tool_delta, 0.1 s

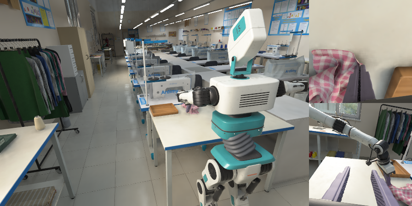R 586 491 1360, -97 22 -7, -7 0 100, 51. L 300 719 1545, -13 90 41, -94 3 -34, 2. Base. Camera 743, -2 37 93, 100 5 0

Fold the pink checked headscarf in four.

R500500500 L496501477502503490501 B500500500
